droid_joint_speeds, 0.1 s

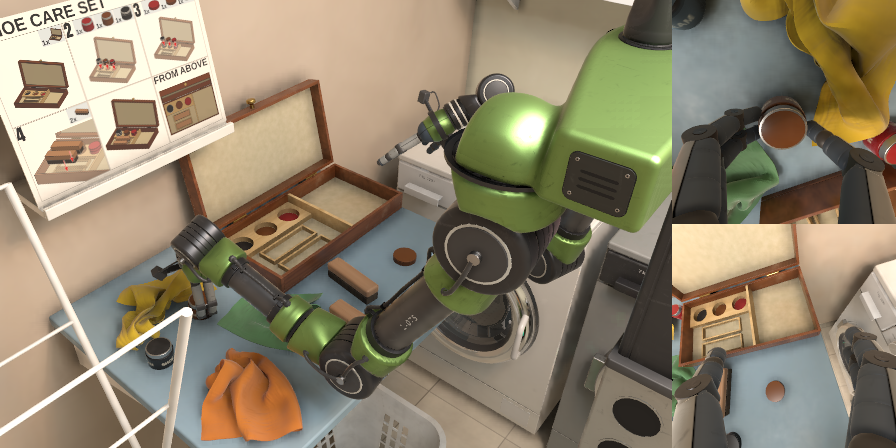R joints 17 8 140 53 -104 103, 528 -240 1102, 64 0 -77, -14 -98 -11, 126, tips 0 -75 146, 12 74 147, -12 74 147. L joints 8 24 89 24 -73 148, 679 249 911, 10 -5 -99, 90 -42 11, 44, tips 0 30 145, 12 -32 146, -12 -30 147. Torso joints 619. Base. Camera -179 808 1815, 53 -61 -59, -75 -66 -1

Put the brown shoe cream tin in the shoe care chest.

[0.00, 0.00, 0.00, 0.00, 0.00, 0.00, 0.00, 0.000, 0.000, 0.000, 0.000, 0.000, 0.000, 0.000, 0.000, 0.000, 0.00, 0.01, 0.04, 0.00, -0.04, 0.01, 0.77, 0.000, 0.000, 0.000, 0.000, 0.000, 0.000, 0.000, 0.000, 0.000, 0.000, 0.000, 0.000, 0.00]
